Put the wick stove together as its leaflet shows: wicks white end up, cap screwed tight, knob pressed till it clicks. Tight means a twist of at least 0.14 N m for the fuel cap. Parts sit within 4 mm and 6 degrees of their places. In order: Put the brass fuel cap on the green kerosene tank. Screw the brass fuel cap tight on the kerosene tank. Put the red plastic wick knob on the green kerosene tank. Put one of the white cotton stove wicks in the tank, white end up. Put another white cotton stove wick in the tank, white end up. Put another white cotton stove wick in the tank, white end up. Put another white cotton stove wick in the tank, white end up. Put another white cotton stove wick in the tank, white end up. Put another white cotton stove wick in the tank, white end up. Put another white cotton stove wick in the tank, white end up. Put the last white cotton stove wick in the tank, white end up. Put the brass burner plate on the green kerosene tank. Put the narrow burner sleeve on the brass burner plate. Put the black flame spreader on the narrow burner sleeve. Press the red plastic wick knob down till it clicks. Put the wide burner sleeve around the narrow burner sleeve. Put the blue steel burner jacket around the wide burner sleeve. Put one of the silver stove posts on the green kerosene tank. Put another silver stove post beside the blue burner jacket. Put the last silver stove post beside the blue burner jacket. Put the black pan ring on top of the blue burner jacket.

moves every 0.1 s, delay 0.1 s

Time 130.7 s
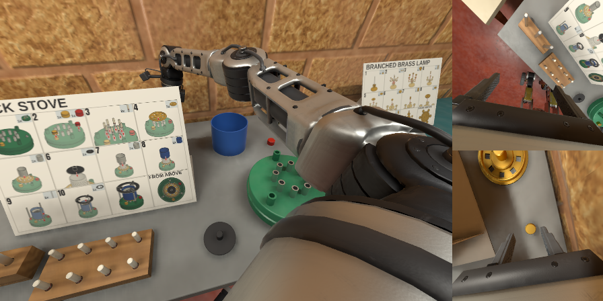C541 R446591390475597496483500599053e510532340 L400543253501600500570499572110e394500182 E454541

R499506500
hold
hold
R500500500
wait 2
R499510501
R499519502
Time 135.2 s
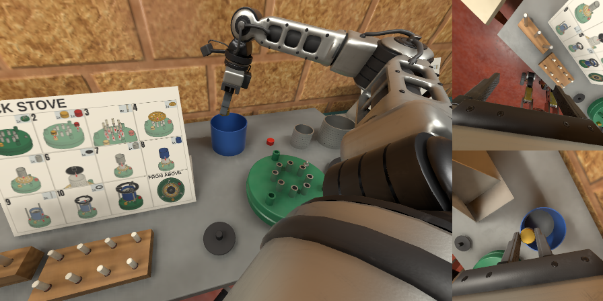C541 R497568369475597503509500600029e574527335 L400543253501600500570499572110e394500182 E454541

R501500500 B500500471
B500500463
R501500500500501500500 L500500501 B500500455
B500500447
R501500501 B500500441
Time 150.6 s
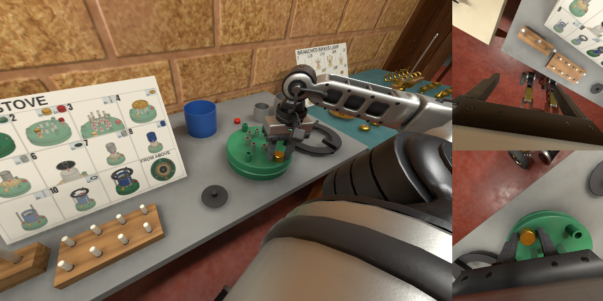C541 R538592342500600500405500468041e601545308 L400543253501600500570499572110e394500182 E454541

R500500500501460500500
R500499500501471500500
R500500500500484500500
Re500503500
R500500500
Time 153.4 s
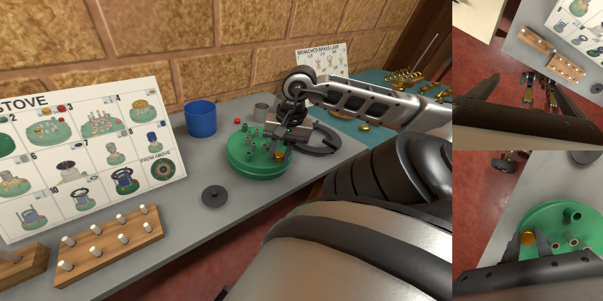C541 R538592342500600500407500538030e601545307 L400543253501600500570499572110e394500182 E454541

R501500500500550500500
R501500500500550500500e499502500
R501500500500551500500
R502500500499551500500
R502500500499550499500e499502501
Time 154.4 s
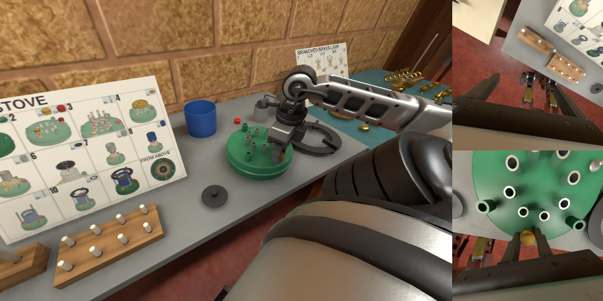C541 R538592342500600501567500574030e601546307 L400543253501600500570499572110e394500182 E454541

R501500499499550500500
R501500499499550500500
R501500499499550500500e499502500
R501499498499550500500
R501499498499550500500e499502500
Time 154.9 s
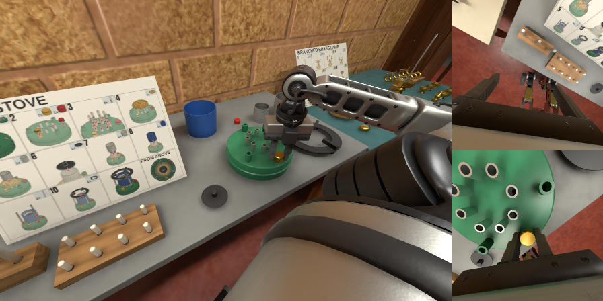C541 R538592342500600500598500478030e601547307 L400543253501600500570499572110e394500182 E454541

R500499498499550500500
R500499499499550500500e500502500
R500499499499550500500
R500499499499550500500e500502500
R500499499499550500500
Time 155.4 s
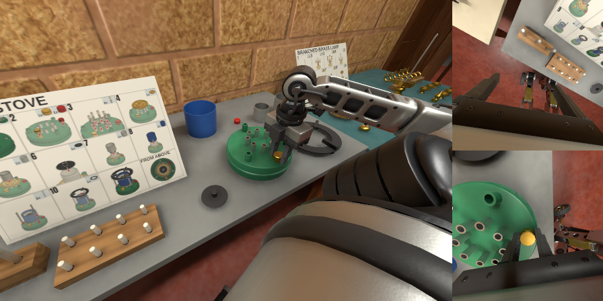C541 R538592342500600500539500408030e600548307 L400543253501600500570499572110e394500182 E454541

R500499499499545500500
R500499499499534500500e500502500
R500499499499521500500
R500499499499509500500
hold
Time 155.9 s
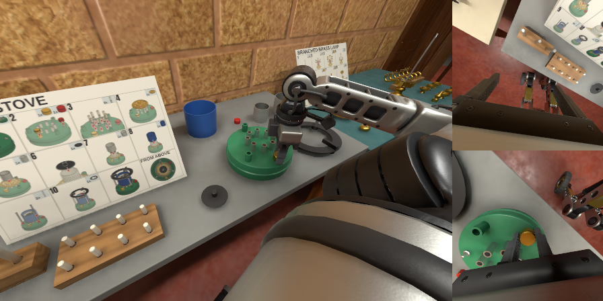C541 R538592342500600500485501401030e600548307 L400543253501600500570499572110e394500182 E454541

hold
R500499499500500500512
hold
hold
hold
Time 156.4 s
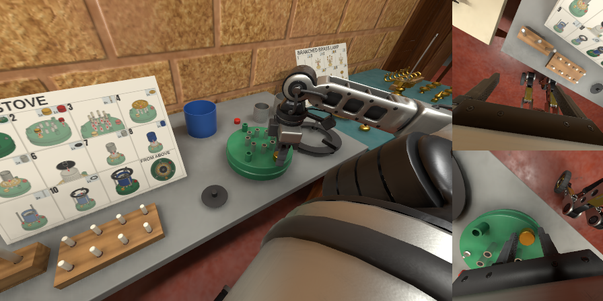C541 R538592342500600501485501401042e600548307 L400543253501600500570499572110e394500182 E454541

R500500501499498500500
R500500500499489500500
R500500500500477500500
R500500500501463500500e500502499
R500500500500452500500
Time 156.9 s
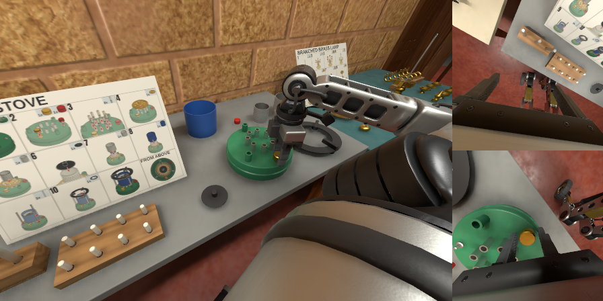C541 R538592342500600500519500402042e600548307 L400543253501600500570499572110e394500182 E454541

R500500500500448500500
R500500500500447500500e502499499
R500500500500447500500
R500500500500447500500e500501500
R500500500500447500500
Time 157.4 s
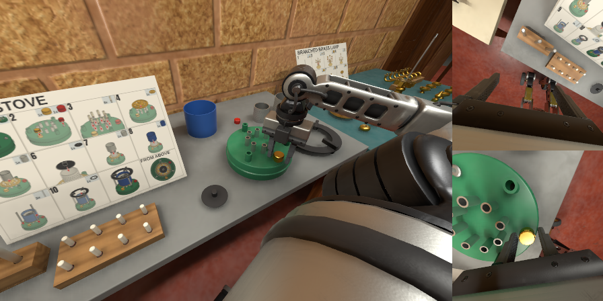C541 R538591342500600500593500464042e600547307 L400543253501600500570499572110e394500182 E454541

R500500500500447501500
R500500500500447500500e500500500
R500500500501447500500
R500500500501447500500e499501500
R500500500500447500500
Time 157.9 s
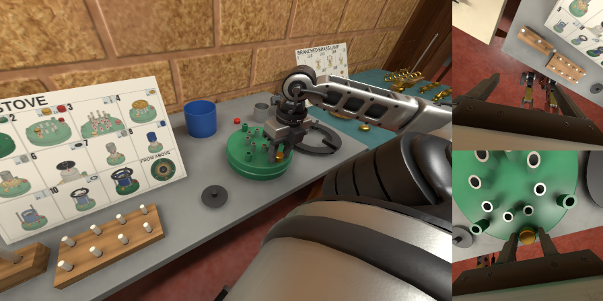C541 R538592342500600500585500552042e601547307 L400543253501600500570499572110e394500182 E454541

R500500500500447500500
R500500500500447500500e500500500
R500500500500446500500
R500500501500447500500
R500500500500447500500e500499500
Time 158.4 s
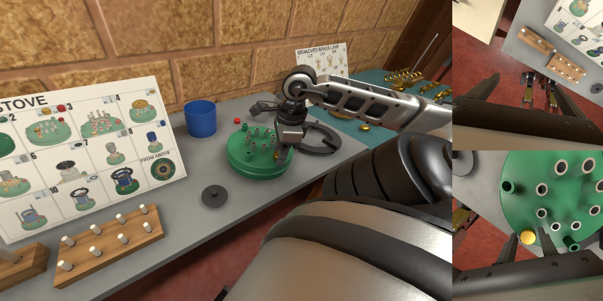C541 R538591342500600500500500600042e601546307 L400543253501600500570499572110e394500182 E454541

R500500500500447500500
R500500500500447500500e501501499
R500500500500447500500
R500500500500447500500e500501500
R500500500500447500500
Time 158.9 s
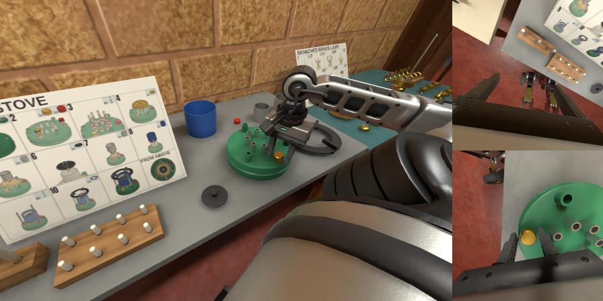C541 R538592342500600500415500553042e601546307 L400543253501600500570499572110e394500182 E454541

R500500500500447500500
R500500500500447500500e500500500
R500500500500447500500
R500500500500448500500
R500500500500458500500e500500500
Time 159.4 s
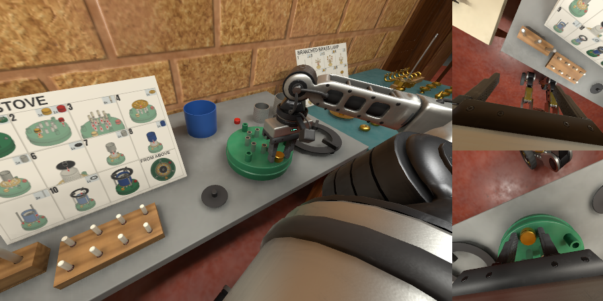C541 R538592342500600500410500456042e601545307 L400543253501600500570499572110e394500182 E454541

R500500500500470500500
R500500500500484500500
hold
hold
R500500500500500500480
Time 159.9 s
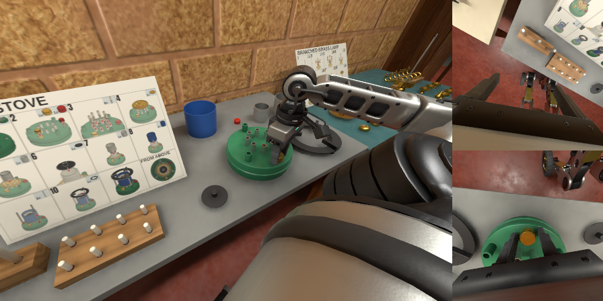C541 R538592342500600500433500426042e601545307 L400543253501600500570499572110e394500182 E454541

hold
hold
hold
R500500500500502500500
R500500500500512500500
R500500500500523500500e501502499
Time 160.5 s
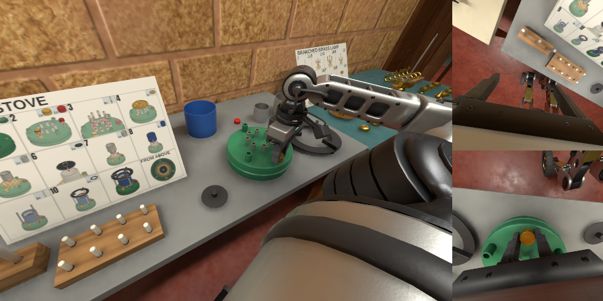C541 R538592342500600500430500428030e601545307 L400543253501600500570499572110e394500182 E454541

R500500500500537500500
R500500500500548500500e501502499
R500500500500552500500
R500500500500553500500e498502501
R501500500499553500500
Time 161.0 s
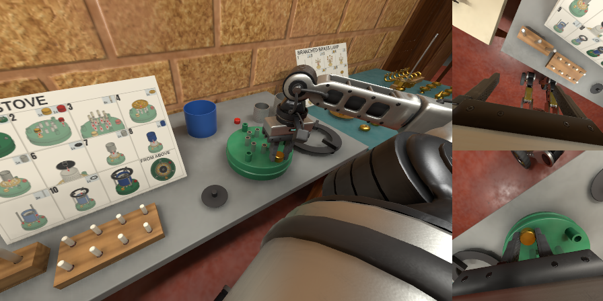C541 R538591342500600500400500491030e601545307 L400543253501600500570499572110e394500182 E454541

R501500500499553500500
R501500500500554499500e499502501
R501500500500554499500
R501500500499553500500
R501500500499553500500e501502499
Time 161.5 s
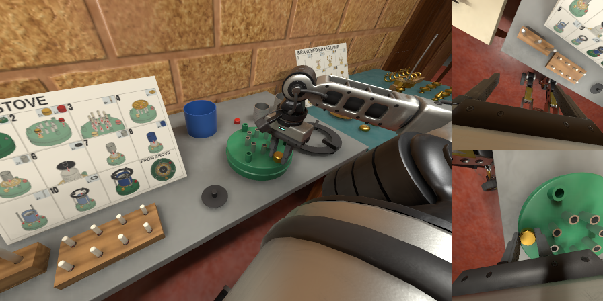C541 R538592342500600500440500580030e601546307 L400543253501600500570499572110e394500182 E454541

R501500500499553500500
R501499499499553499500e501501500
R501499499499553499500
R501499499499553499500e501501500
R501499499499554500500
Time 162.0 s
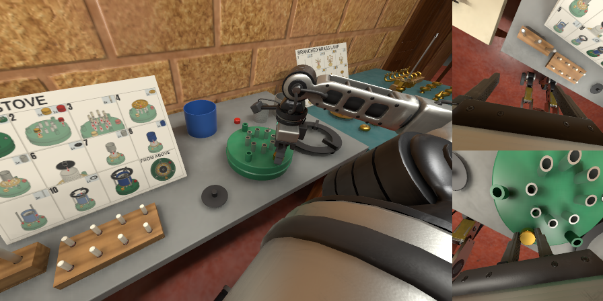C541 R538592342500600500536500593030e601546307 L400543253501600500570499572110e394500182 E454541

R501499499499554500500e499503500
R501499499499553500500
R501499499500553500500
R501499499499553500500e499503500
R501499499499553500500
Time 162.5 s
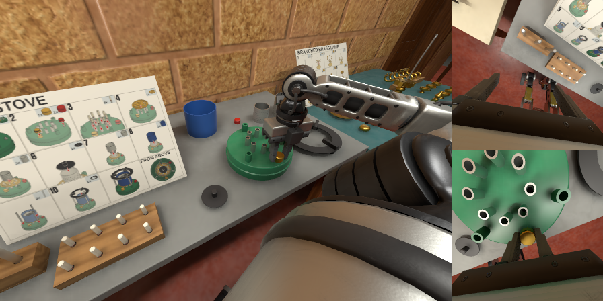C541 R538592342500600501600500508030e601547307 L400543253501600500570499572110e394500182 E454541

R501499499500553500500
R500499499500553500500e501501499
R500499499499553500500
R500499499499553500500e500503500
R500499499499553500500
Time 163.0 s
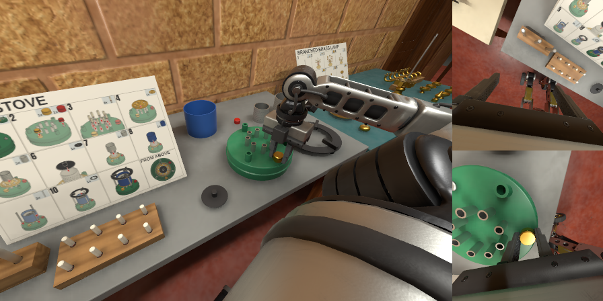C541 R538592342500600500559500419030e600548307 L400543253501600500570499572110e394500182 E454541

R500499499499552500500
R500499499499542500500e500502500
R500499499499530500500
R500499499500516500500
R500499499500505500500
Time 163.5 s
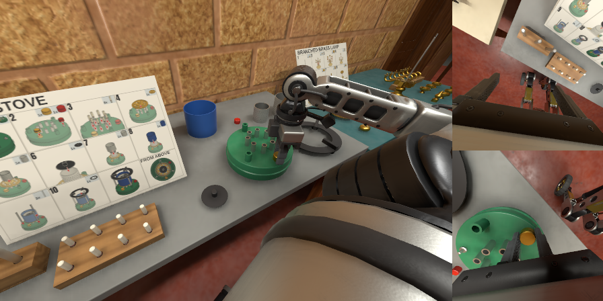C541 R538592342500600500487500401030e600548307 L400543253501600500570499572110e394500182 E454541

hold
hold
R500499499499500500511
hold
hold
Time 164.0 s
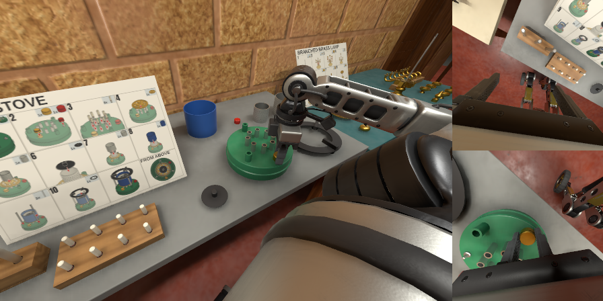C541 R538592342500600500484500401041e600548307 L400543253501600500570499572110e394500182 E454541

hold
R500500501500493500500
R500500501501483500500
R500500500501470500500e499501500
R500500500500458500500
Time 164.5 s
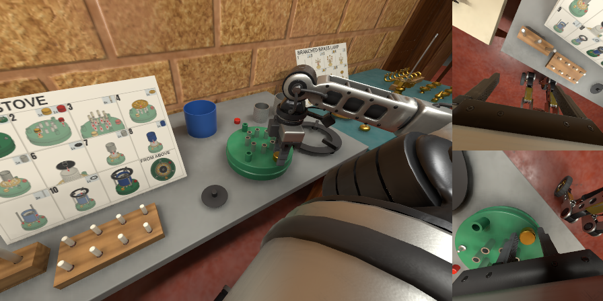C541 R538592342500600500503500400041e600547307 L400543253501600500570499572110e394500182 E454541

R500500500500451500500e500500500
R500500500500448500500
R500500500500447500500e500500500
R500500500500448500500
R500500500500448500500
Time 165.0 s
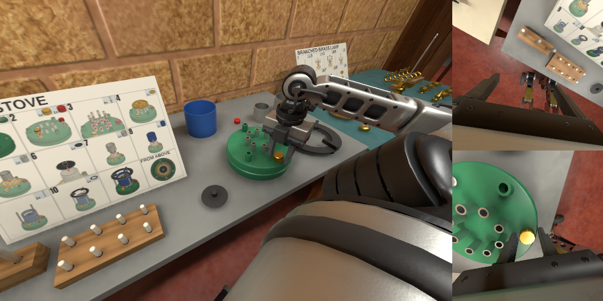C541 R538592342500600500583500444041e600548307 L400543253501600500570499572110e394500182 E454541

R500500500500448500500e501499500
R500500500501448500500
R500500500501448500500e500502499
R500500500500448500500
R500500500500448500500
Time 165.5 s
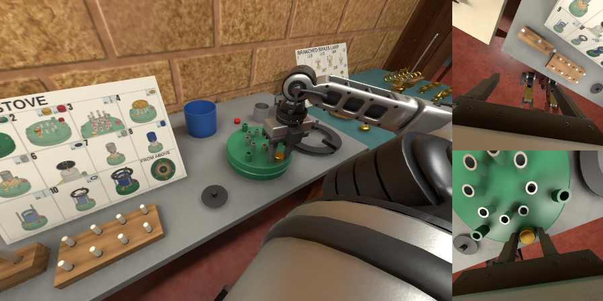C541 R538592342500600500592500540041e600547307 L400543253501600500570499572110e394500182 E454541

R500500500500448500500e500500500
R500500500500447500500
R500500500500448500500e500501500
R500500500500448500500
R500500500500448500500
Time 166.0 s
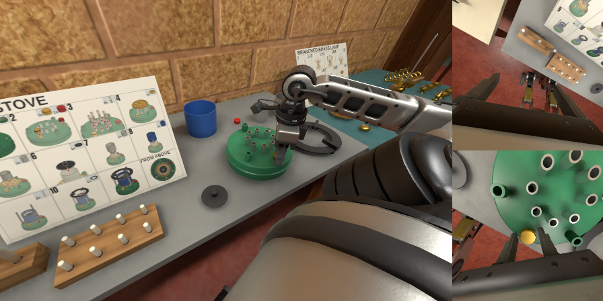C541 R538591342500600500516500599041e601546307 L400543253501600500570499572110e394500182 E454541

R500500500500448500500e500499500
R500500500500448500500
R500500500500448500500e501501499
R500500500500447500500
R500500500500447500500e500500500
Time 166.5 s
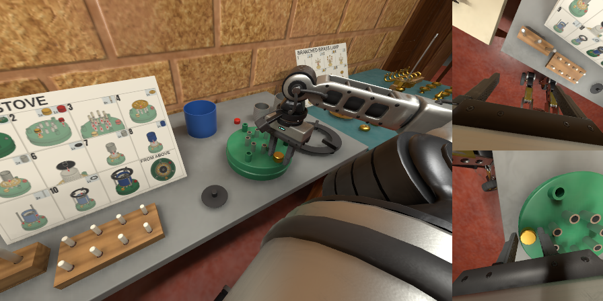C541 R538592342500600500419500559041e601546307 L400543253501600500570499572110e394500182 E454541

R500500500500448500500
R500500500500448500500e500500500
R500500500500448500500
R500500500500448500500e500500500
R500500500500454500500
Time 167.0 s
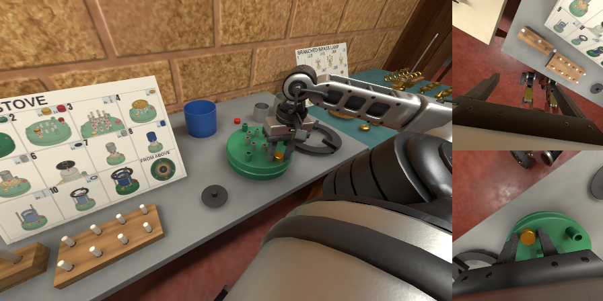C541 R538592342500600500407500464041e601545307 L400543253501600500570499572110e394500182 E454541

R500500500500465500500
R500500500500477500500
hold
hold
R500500500500500500500
